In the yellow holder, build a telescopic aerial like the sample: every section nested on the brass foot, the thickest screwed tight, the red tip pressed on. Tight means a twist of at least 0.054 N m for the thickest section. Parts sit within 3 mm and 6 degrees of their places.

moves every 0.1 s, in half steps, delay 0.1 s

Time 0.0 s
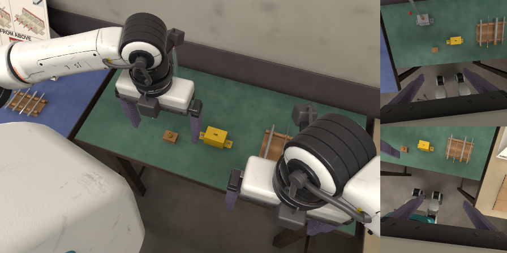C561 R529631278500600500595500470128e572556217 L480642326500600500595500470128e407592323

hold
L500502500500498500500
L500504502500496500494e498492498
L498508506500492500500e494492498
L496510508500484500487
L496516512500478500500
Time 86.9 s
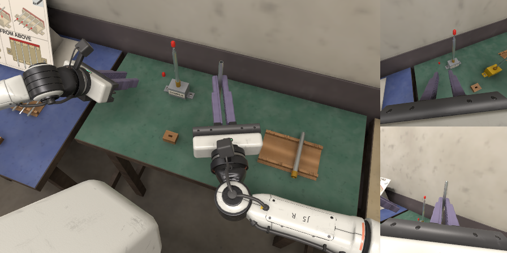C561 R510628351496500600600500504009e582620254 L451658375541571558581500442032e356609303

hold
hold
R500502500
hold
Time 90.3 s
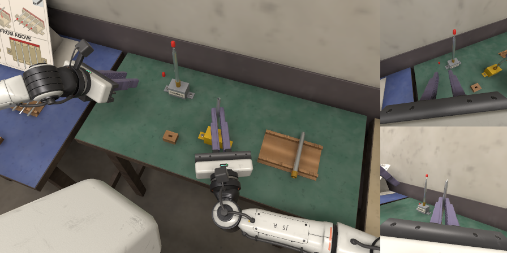C561 R510660351496500600600500504009e581640258 L451658375541571558581500442032e356608303

R500504498
R500502498
hold
hold
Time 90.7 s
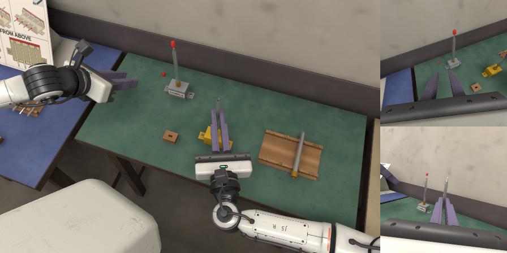C561 R510661351496500600600500504009e581641258 L451658375541571558581500442032e356608303

hold
R500500502
R500502502
R500506500
R500510500e496500504
R500508500
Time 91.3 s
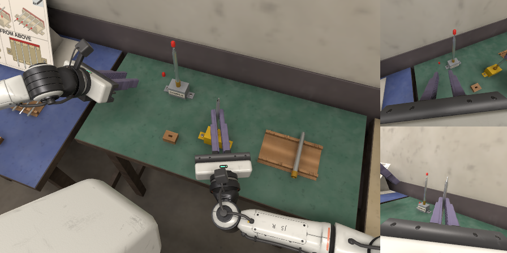C561 R510662351495500600600500505009e581641258 L451658375541571558581500442032e356608303

hold
R502502500
hold
hold
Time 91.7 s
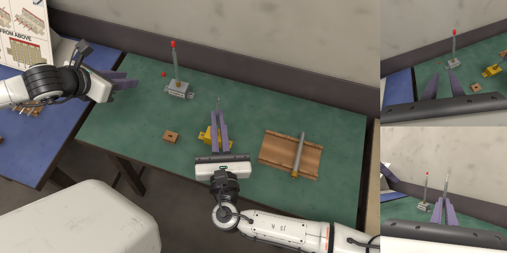C561 R510663351495500600600500505009e581641259 L451658375541571558581500442032e356609303

hold
R500502500
R500504500
R498506500
R498506498
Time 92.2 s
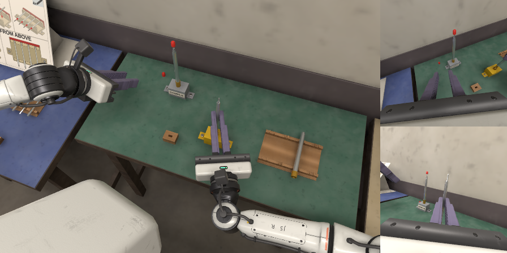C561 R510664351496500600600500504009e581642258 L451658375541571558581500442032e356609303

hold
hold
hold
R500500500500500500527
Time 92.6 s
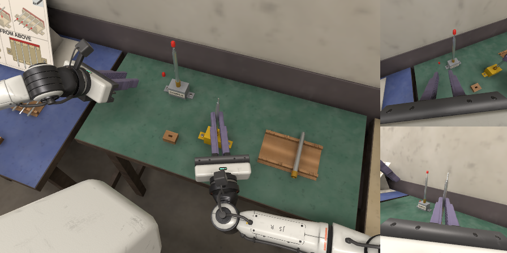C561 R510665351496500600600500504009e581642259 L451658375541571558581500442032e356609303

hold
hold
hold
hold
hold
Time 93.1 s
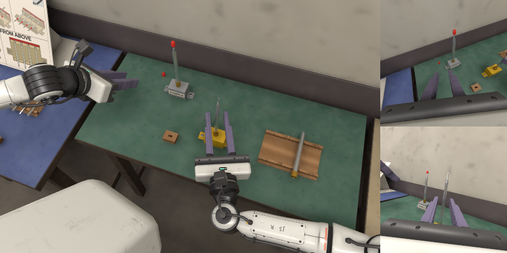C561 R510665351496500600600500504036e581642259 L451658375541571558581500442032e356609303

hold
hold
hold
hold
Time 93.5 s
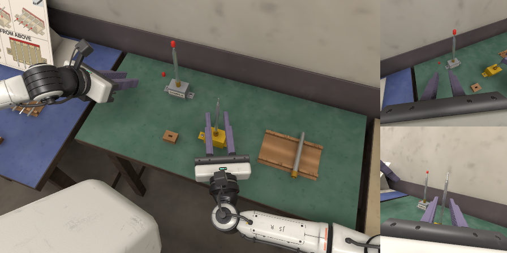C561 R510665351496500600600500504036e581642259 L451658375541571558581500442032e356609303

R500500498
R502500494
R502500488
R501500480
R501498474
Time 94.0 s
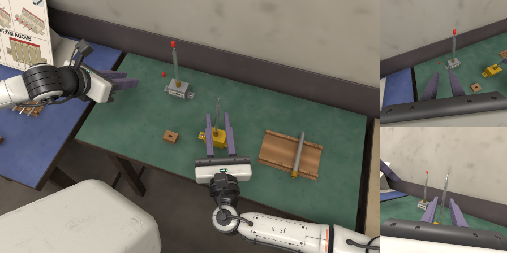C561 R510665350496500600600500504036e581642258 L451658375541571558581500442032e356609303

R505496470498502500500
R509500470494502500500e508490488
R513502474488502502500
R523506481482504503500
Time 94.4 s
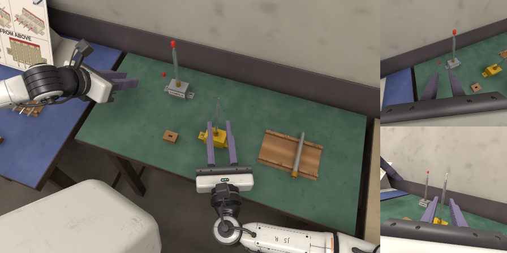C561 R511664343496502600600500504036e583642255 L451658375541571558581500442032e356609303

R530508487480504503500
R534510495474506505500
R538512501470506505500
R538514501470506505500e511456474
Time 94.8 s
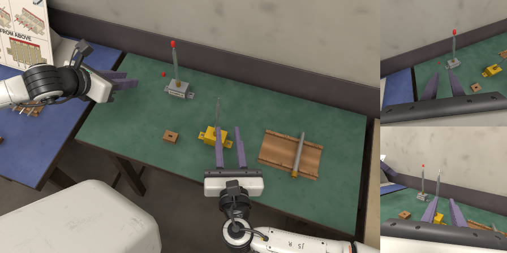C561 R517666340500518598600503500036e587636249 L451658375541571558581500442032e356609303

R538516499470506505500
R536518499470506503500
R536518497470506503500
R538516495468506505500
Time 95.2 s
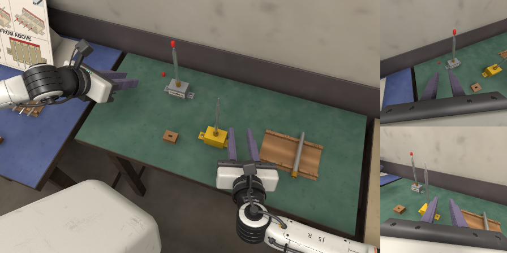C561 R526670340503540592600506494036e589628243 L451658375541571558581500442032e356609303

R540516493468506505497
R542516495470506505500
R542514497470506505500
R540514497468506505500e496474496
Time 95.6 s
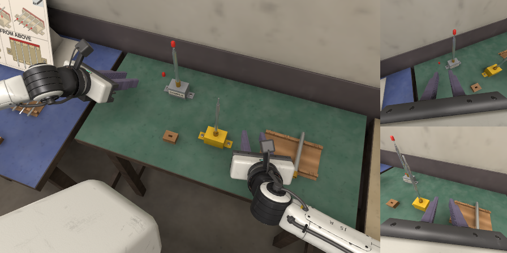C561 R534673339505560580599507489033e590623239 L451658375541571558581500442032e356609303

R538516495468506505500e494474500
R538516495470506505500
R538514495470506503500
R538512493468508503500
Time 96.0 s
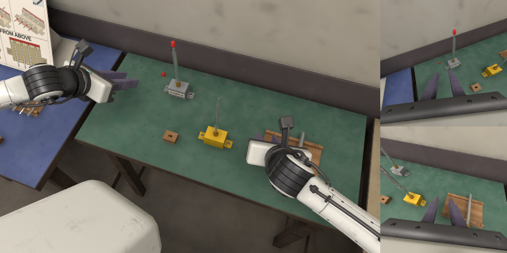C561 R543676338505577563598508482033e589618238 L451658375541571558581500442032e356609303

R540512493470508505500
R540512495470506505500
R538512495470506503500
R536510495470506503500
